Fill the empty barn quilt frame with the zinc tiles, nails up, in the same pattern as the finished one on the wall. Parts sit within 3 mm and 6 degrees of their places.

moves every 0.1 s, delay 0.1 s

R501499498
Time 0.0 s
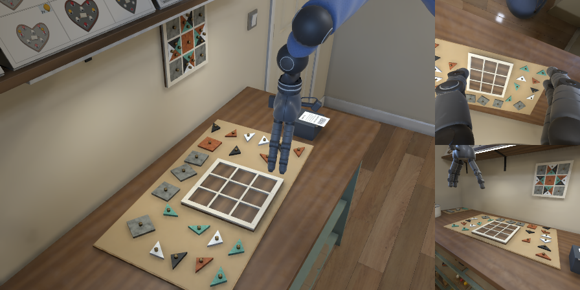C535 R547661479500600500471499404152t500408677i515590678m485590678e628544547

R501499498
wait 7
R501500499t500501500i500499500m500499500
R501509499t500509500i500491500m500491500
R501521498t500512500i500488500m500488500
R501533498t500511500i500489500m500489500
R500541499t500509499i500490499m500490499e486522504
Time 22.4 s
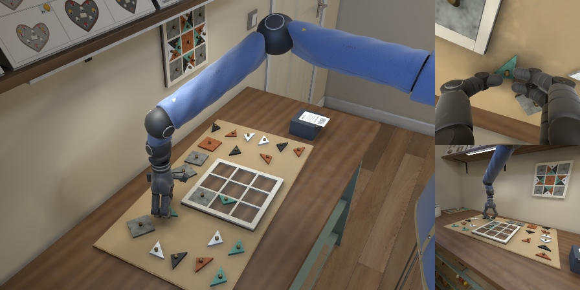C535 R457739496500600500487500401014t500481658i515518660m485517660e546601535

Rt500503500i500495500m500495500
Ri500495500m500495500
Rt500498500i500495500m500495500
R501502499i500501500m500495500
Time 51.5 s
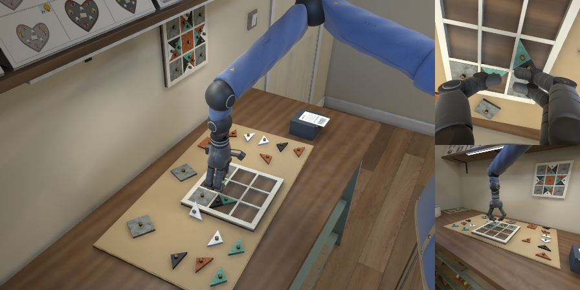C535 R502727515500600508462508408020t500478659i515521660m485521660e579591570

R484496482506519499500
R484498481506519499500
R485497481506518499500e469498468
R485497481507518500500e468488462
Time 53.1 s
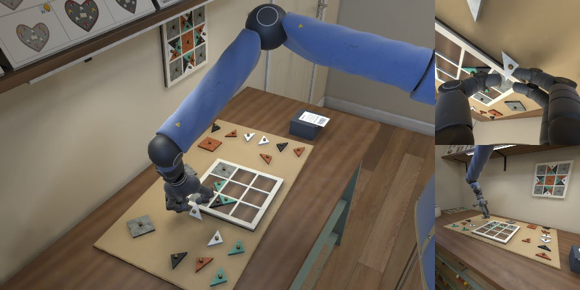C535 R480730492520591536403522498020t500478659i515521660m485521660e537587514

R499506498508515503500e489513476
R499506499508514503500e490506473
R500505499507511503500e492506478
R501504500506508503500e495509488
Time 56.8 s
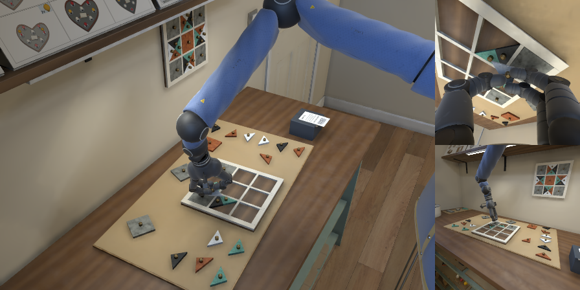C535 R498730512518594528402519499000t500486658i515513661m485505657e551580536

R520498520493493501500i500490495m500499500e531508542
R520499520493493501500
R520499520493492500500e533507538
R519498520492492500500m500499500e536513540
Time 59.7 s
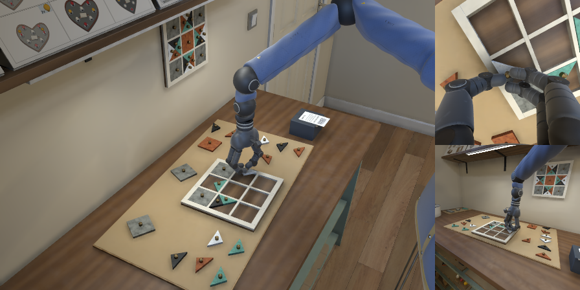C535 R526735544503600491415498448001t500486659i515513661m485506659e613598591

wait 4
R501499499500501498500
R501500499499502497500
R501502499499502497500
R501502499
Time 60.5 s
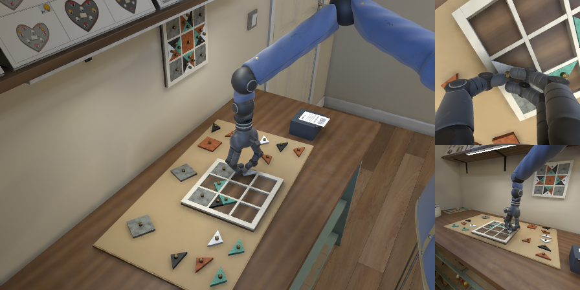C535 R526735544505599490414500449001t500486659i515513661m485506659e611598590

R501501501500500500500
R500500502
R500501501502500501500
R500502499504500501500
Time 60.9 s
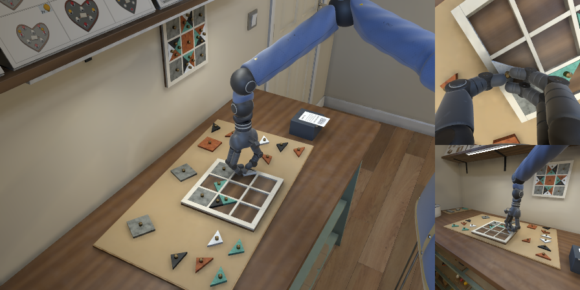C535 R526736545506599490414500450001t500486659i515513661m485506659e611599590

R501502498506500502500
R501502497506500502500i500492495m500500499
R501501498504500501500t500505497i500491495m500499499
Re500508501
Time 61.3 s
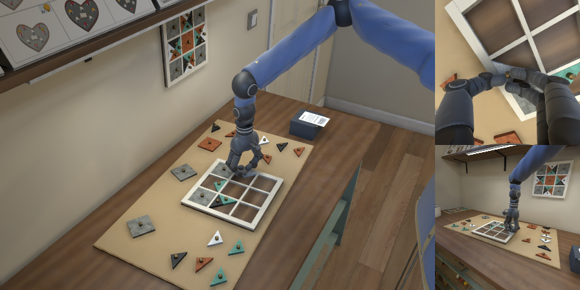C535 R526738545503600498414502450001t500486659i515512661m485506659e609599589

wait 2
Rt500504498
Rt500505497
Rt500503498i500494496
Rt500501499i500498499
R501498499t500499500i500501500m500501500
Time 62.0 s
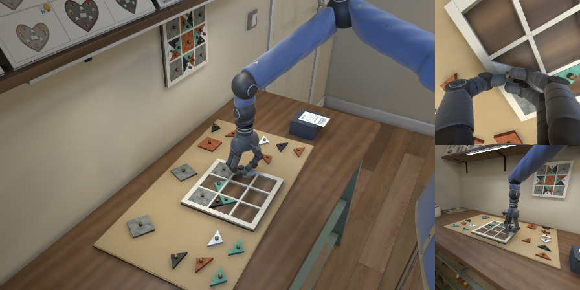C535 R526738545503600498414502450000t500486659i515512661m485505658e609600589

R501495499t500498500i500502500m500503500
R501492498t500496500i500504500m500504500
R501488498t500495500i500505500m500505500
R502487500t500493500i500507500m500512501
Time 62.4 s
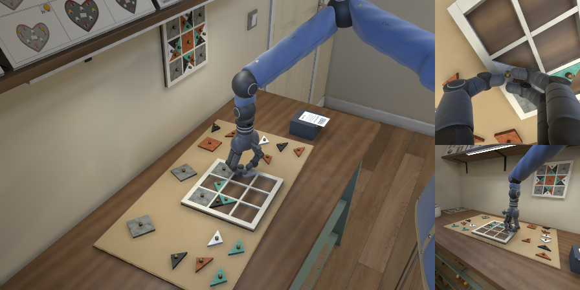C535 R527736545503600498414502450006t500483659i515515661m485508658e610600590

R507488507500504500500i500505499
R514491515501507501500t500497499m500509501
R522495524501510501500m500504501
R528497530501511501500m500502501e537504513
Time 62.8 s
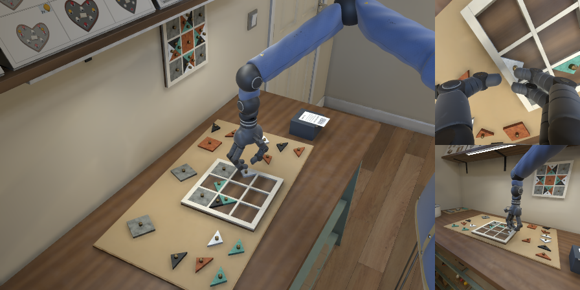C535 R530732550502600499410501456020t500478659i515521660m485519659e616598592

R530498533500512500500e541503513
R530498533501512500500e539505511
R528499530501512500500e538507510
R525499526501511501500e535506508
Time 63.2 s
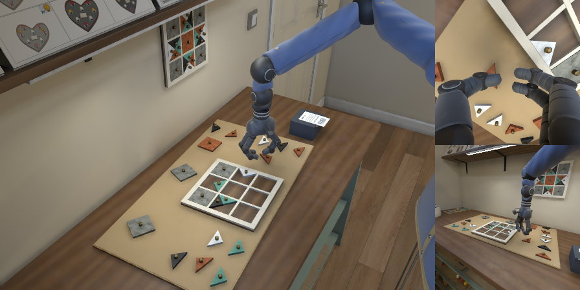C535 R543732564501600499404501472021t500477658i515521660m485520660e632600597

R518503519501510501500
R512505511501508500500
R505506505501505500500
R502507501
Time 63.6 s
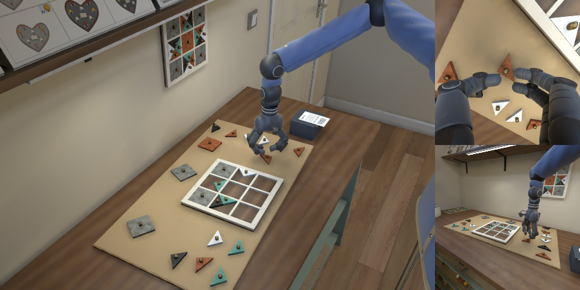C535 R549734572500600500401500485021t500477658i515521660m485520660e644602600

R501505499
Re500508500
hold
hold
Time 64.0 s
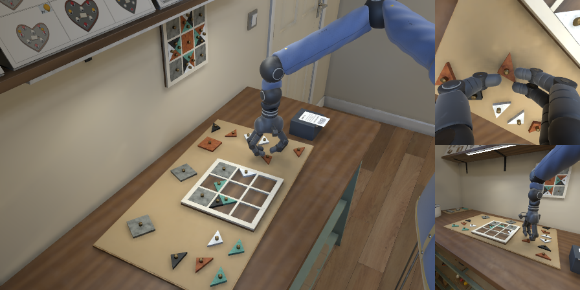C535 R550736572500600500401500486021t500477658i515521660m485520660e644604600

hold
R500499498
hold
hold
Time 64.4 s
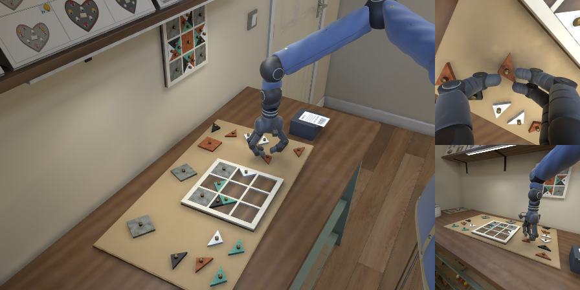C535 R550736572500600500401500486021t500477658i515521660m485520660e644605600

R502506499t500505500i500496500m500496500
R502512499500499500500i500495500m500495500
R502511499t500505500i500495500
R501505499t500504500i500495500m500495500
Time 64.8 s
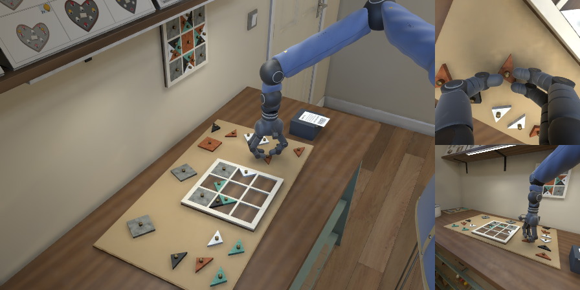C535 R550740572500600500401500485013t500481658i515517660m485517660e643606600

R500501499i500495500m500495500
Rt500503500i500495500
Rt500498500i500495500m500496500
Ri500495500m500496500
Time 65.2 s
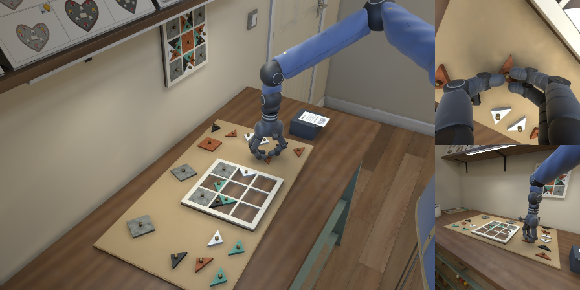C535 R550740572500600500401500485005t500484658i515512660m485511660e643606600

Ri500501500m500496500
Rt500503499i500499500m500501500
Rt500507497i500498498m500500499
Rt500509496i500495497m500498498
R501497499i500495498m500496498
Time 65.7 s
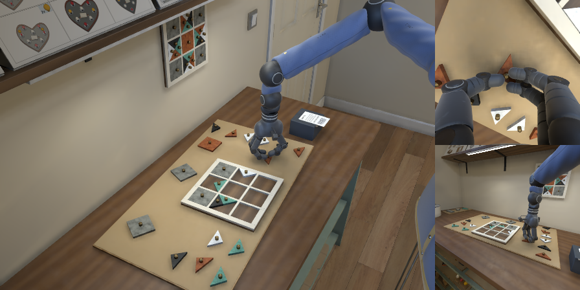C535 R550740572500600500401500485004t500484658i515511659m485509659e643606600

R501492499t500507497i500493498
R500486499i500492497
R499481498t500504499i500492497m500500501
R491479491500497499500t500502499i500494497m500502501e489491498
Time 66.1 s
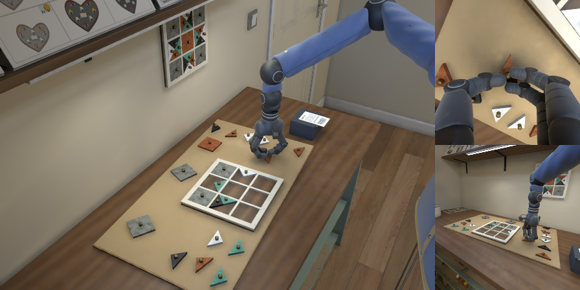C535 R550738572500600500401500485000t500486657i515513661m485505657e644606600

R482479483500493499500t500502499e476488495
R471484475501490498500i500494497m500501501
R465492471501488498500
R461496468500488498500
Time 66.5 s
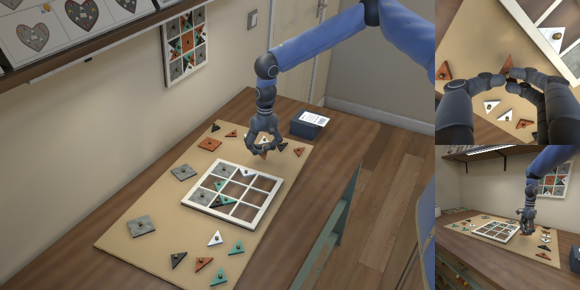C535 R543731566501600500403501477001t500486658i515512661m485507658e636601598

R461498467500488499500e446495482
R460498466500488499500e448493481
R460497466500488499500
R461498466500488499500
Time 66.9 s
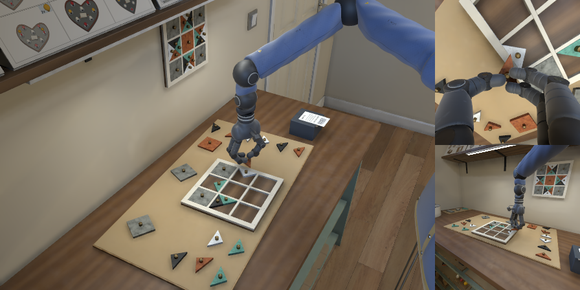C535 R526730553504600501409504460002t500485658i515512661m485507659e613598591

R461498466500488499500
R460498467500488499500e451500472
R461498467500488499500e451498469
R464498469500489499500e458498471
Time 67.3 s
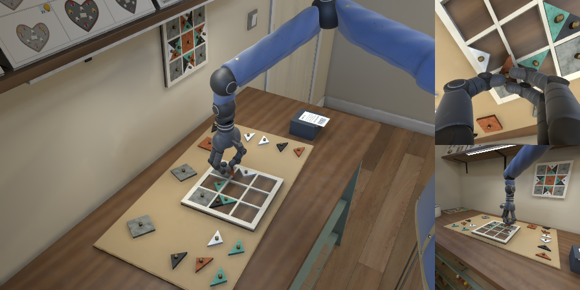C535 R508730539506600502417506444002t500485658i515512661m485507659e592597580

R469499473500489499500
R477502480500490499500
R486505487499491499500
R494508494
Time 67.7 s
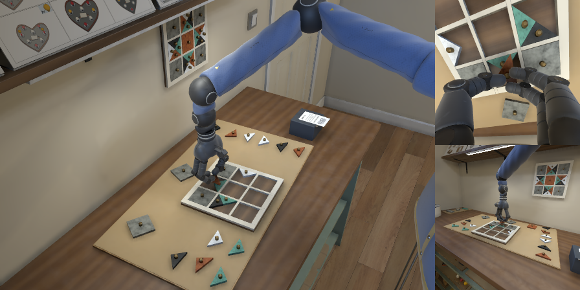C535 R495731528508600503428508431002t500485658i515512661m485507659e576597568

R499508498
R501506499
R501503499
hold
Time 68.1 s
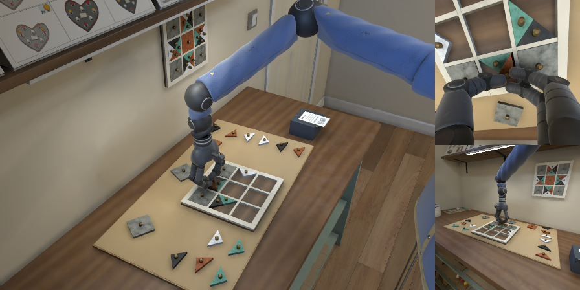C535 R493734526509600502431508428002t500485658i515512661m485507659e574599567

hold
hold
Rt500502500i500494496
hold
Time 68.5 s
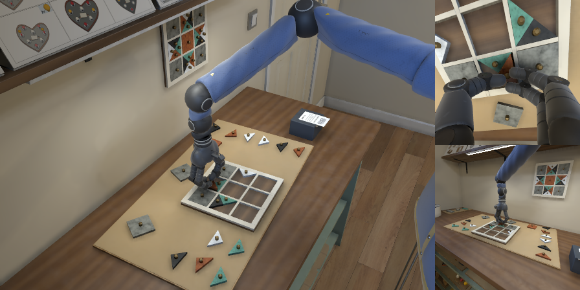C535 R493735526509600502431508428002t500485658i515512661m485507659e574599567

hold
hold
R502499498499501501500
R503500498497502501500
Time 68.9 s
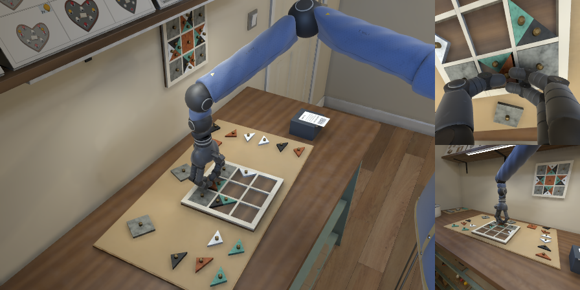C535 R493735526509600502431507428002t500485659i515511660m485507659e574599567

R503501498497501501500
R501502498
R498501498
R496500498
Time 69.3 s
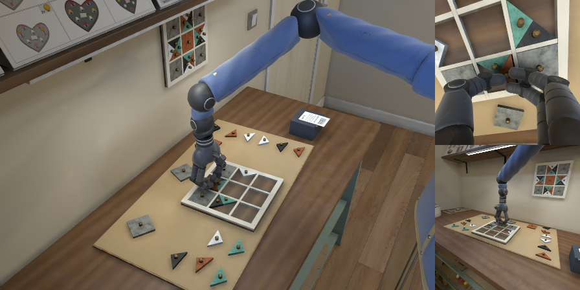C535 R494736526507600499430504429002t500485659i515511660m485507659e576601569

R498501498499500502500
R501503499499500504500
R503503500498500506500t500504498i500494497m500499500
R503502499498500506500
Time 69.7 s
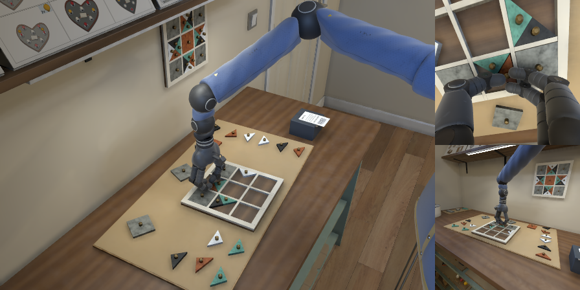C535 R493737526504600498430501429002t500485659i515511660m485507659e577602570

R503501499499500504500
Rt500505497i500493497m500499499
Rt500506497m500498499
Rt500507496i500492496
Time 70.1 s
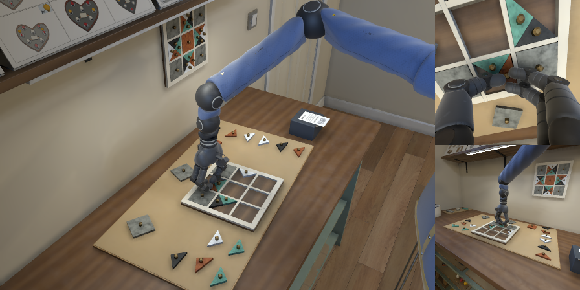C535 R493738526499600496430497429001t500485659i515511660m485506658e581603573

Ri500491496m500498499
Rt500508496m500498499
Rt500506497i500493497m500499499
Rt500502499i500497499m500501500
R500499498t500499500i500501500
R500496498t500497500i500502500m500503501
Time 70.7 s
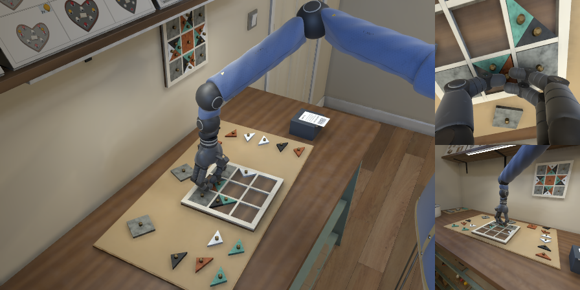C535 R493738526499600496430497429000t500486659i515511660m485504657e581603573

R501492498t500496500i500504500m500504501
R501489499t500495500i500505500m500506501e499495499
R500487500500501500500t500494500i500507500m500513501e498493498
R493488506500504500500t500496500m500512501
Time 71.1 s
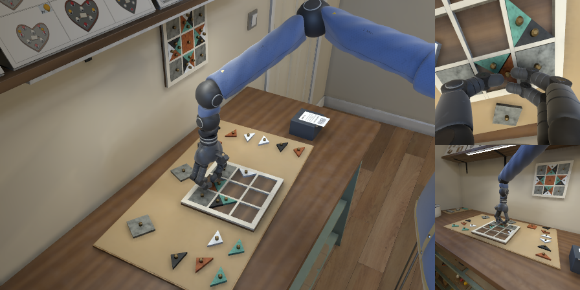C535 R493735526499600496430497429009t500481659i515516660m485509658e582602574

R485490513501508500500i500504500
R476494521501511499500m500505501
R470497527501512499500
R467499531502512499500e481506485
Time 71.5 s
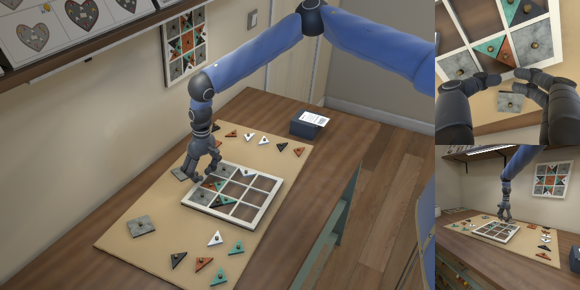C535 R485732533500600497421498438020t500478659i515520660m485520659e580600572

R467498530502513500500e478506482
R469497527502513500500
R473498524502512500500
R481504518502511500500
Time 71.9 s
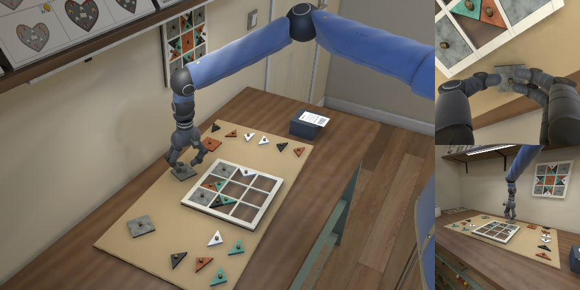C535 R471732546501600498411500454020t500478659i515520660m485520660e572602566

R489508511502509501500
R496509505502505501500
R499507500
R500504498
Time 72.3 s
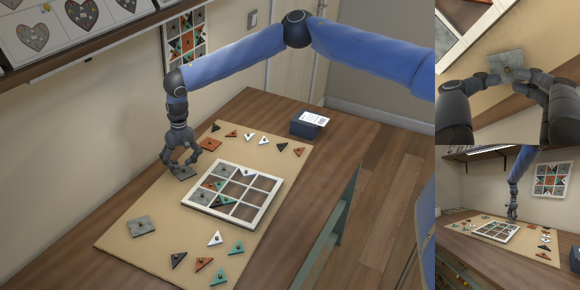C535 R467736551501600500407501464020t500478659i515520660m485520660e568606562

R501501498
hold
hold
hold
R502505499500501500500t500507500i500495500m500496501
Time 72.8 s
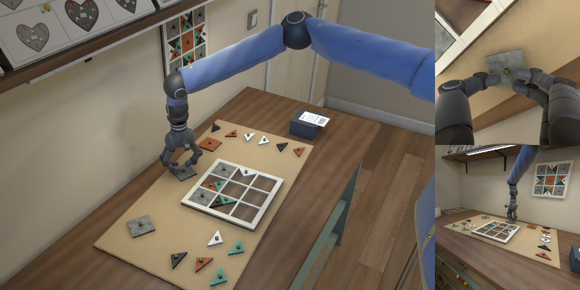C535 R467737550500600500407500464020t500478659i515520660m485520660e568607562

R503511498
R503510498i500495500m500495500
R501505498t500504500i500495500m500495500
R501502499i500495500m500495500
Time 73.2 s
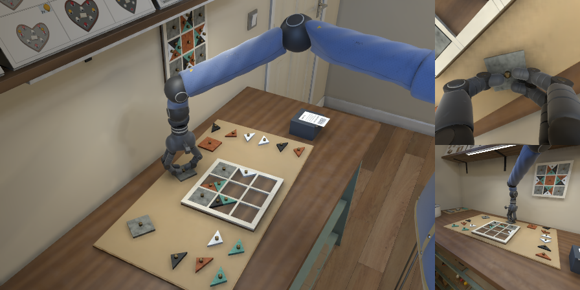C535 R467740550500600500407500464010t500484659i515516660m485517660e567610562

Rt500498500i500495500m500495500
Ri500500501m500495500
Ri500501500m500495500
R502502499m500496500
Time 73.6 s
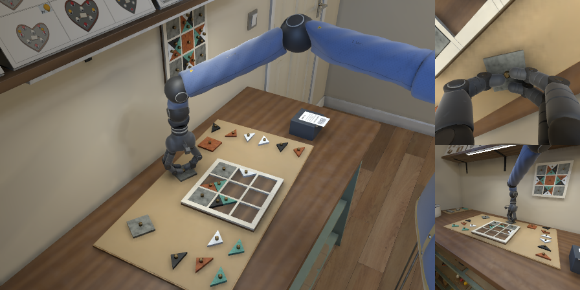C535 R467740550500600500407500464005t500484658i515512660m485511660e567610562

Rt500503499i500498500m500501500
Rt500506498i500495499m500500499
Rt500508497i500493498m500499499
Rt500506497i500494498m500497498
R501501499t500507496i500492497m500496498
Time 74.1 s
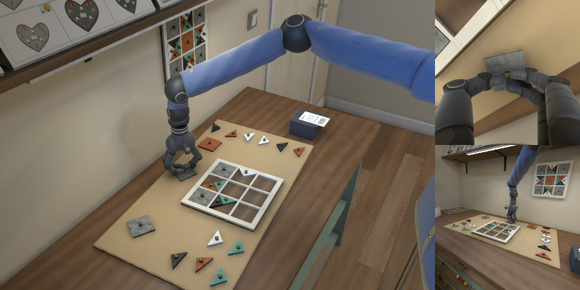C535 R467741550500600500407500464003t500485658i515512659m485508658e567610562

R501498499t500507497
R501494499
R501487499e498493498
R503481498t500507496i500490496m500499500
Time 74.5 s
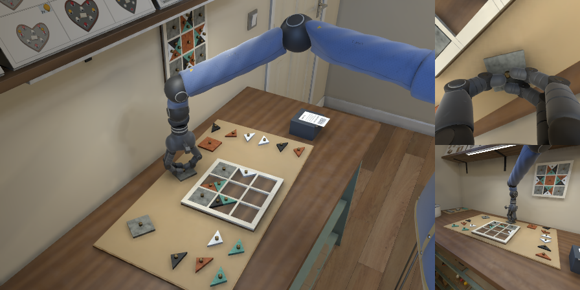C535 R467740551500600500407500464000t500486658i515513660m485505657e568610562

R513477495500497501500
R525477492500495501500
R539483489500493500500
R547490486499493500500e532492525
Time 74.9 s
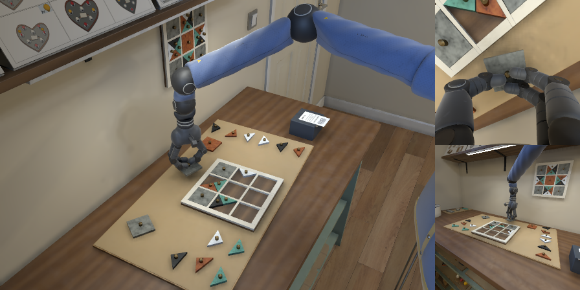C535 R474731548499600500408499460000t500486659i515513661m485504657e573603567

R551497485499492500500e534495525
R552498484499492501500e535497524
R553499484499492501500e536499523
R554499484499492500500e535500521
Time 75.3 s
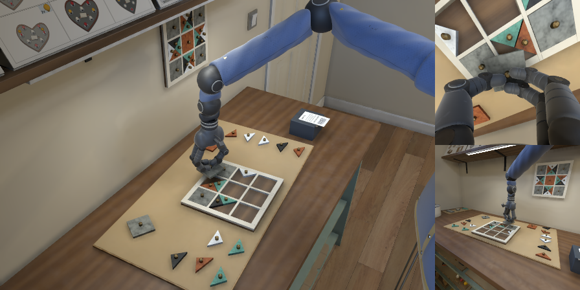C535 R496730542497600500414497449000t500486659i515513661m485504657e589600578

R554499484500492500500e534501519
R553498484500492500500e534503518
R553499484499492500500e535503517
R553499485499492500500e534503515
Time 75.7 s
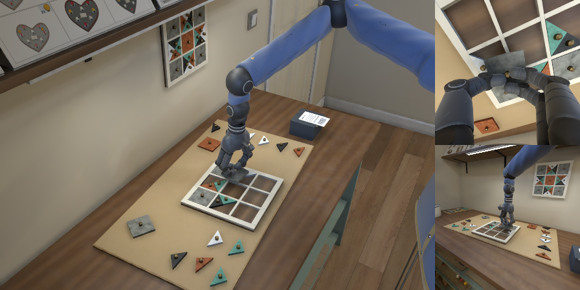C535 R518730536496600500420496440000t500486659i515513661m485504657e604599587

R549499486499492500500e532503513
R543499487500492500500e529503512
R531501490500493500500e522505509
R519503493500494500500e513505505
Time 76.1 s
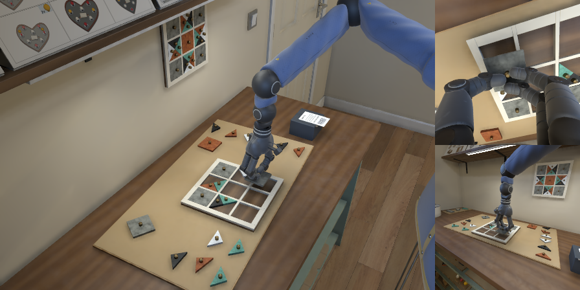C535 R538730531494600499428495431000t500486659i515513661m485504657e618599593

R509507496e506506503
R503508498e501507501
R501506499e499505500
R500503499e501503501
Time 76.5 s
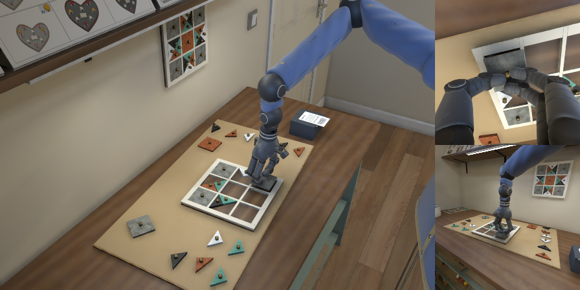C535 R541734530495600498431495428000t500486659i515513661m485504657e621601594

R500500498t500508496i500489495m500499500e503501502
Re502502501
R501498499500500500500
hold
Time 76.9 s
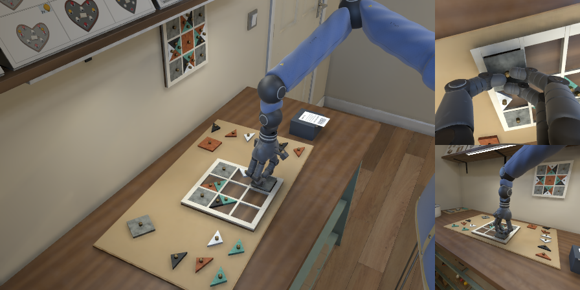C535 R541734530495600498431495428000t500486659i515513661m485503657e621602594

hold
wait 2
R501500499499500501500
R501502500498501502500
R501502500
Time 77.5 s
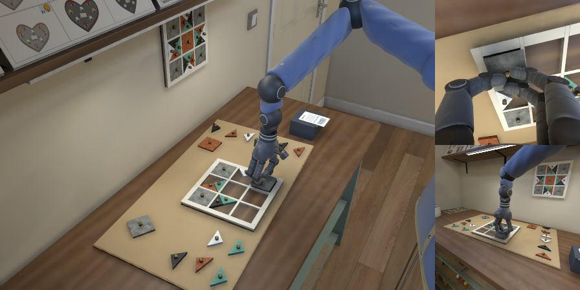C535 R541734530494600498431494428000t500486659i515513661m485503657e621602594

R501502500
R503501499
R505500499
R504502499501500499500
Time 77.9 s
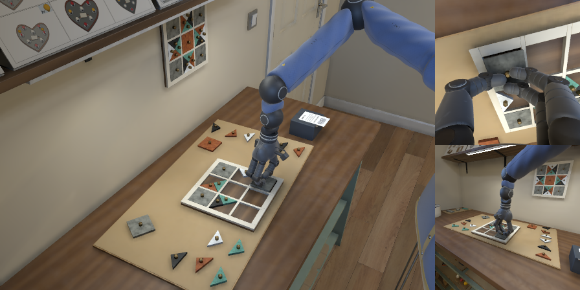C535 R541736530493600496430492429000t500486659i515513661m485503657e623603595

R501504499501500497500
R499503498501500496500
R499502498502500496500
R499501499
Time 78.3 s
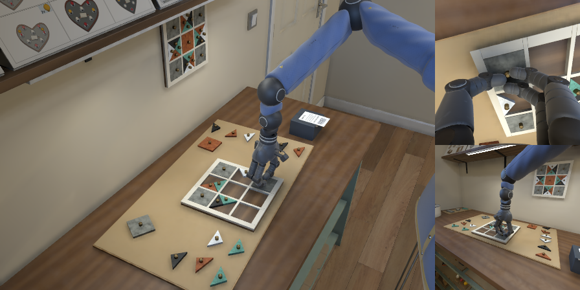C535 R542738530496600497430495429000t500486659i515513661m485503657e620604594

R500500499
hold
hold
Rt500504498i500494497
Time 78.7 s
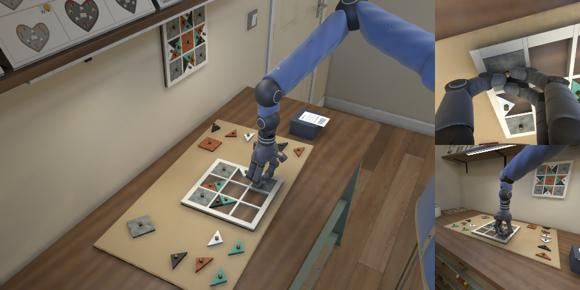C535 R542738530498600499430498429000t500486659i515513661m485503657e618604593

R500498499t500500501i500499500
R500496499t500498500i500501500m500502500
R500492499t500497500i500503500m500503500
R501489499t500496499i500505500m500505500e502495500
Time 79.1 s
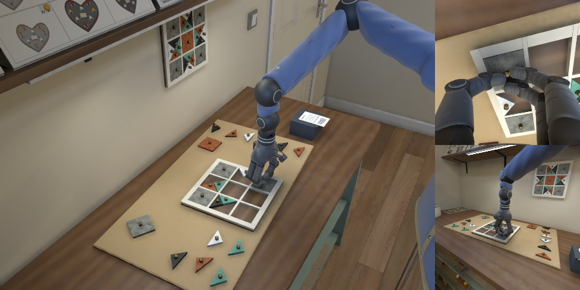C535 R541737530498600499430498429001t500485660i515513662m485503657e618603593

R503487500t500493499i500508499m500512501e503493500
R509488508m500513502
R516491519500501499500i500504499m500512503
R524495531500502499500
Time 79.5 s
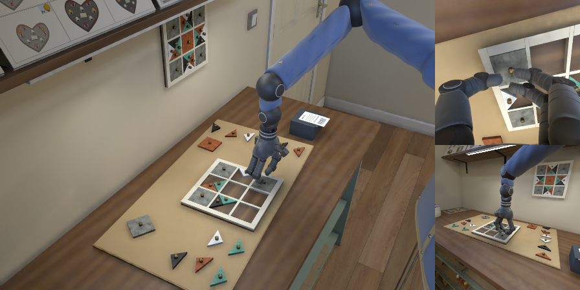C535 R544733533498600499430498429017t500479659i515520661m485515658e621601594

R530497538500502500500
R534499542500502500500e555506512
R534499542501502499500e553505510
R533498542501503499500e551507507
